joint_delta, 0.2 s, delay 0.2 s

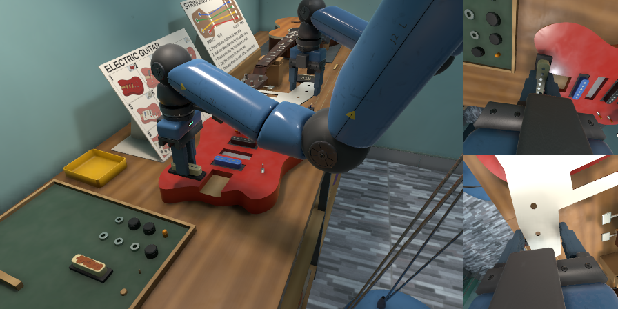R joints -2 19 89 0 -108 -98, 547 -196 125, 0 0 -100, 98 18 0, 69. L joints 10 15 93 0 -108 10, 513 297 112, 0 1 -100, 36 -93 -1, 19. Torso joints 771. Base. Camera 8 630 529, 61 -57 -55, -70 -71 -4

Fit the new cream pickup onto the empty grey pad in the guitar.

R501500501503500500490 L351511484505506656481 B500500500
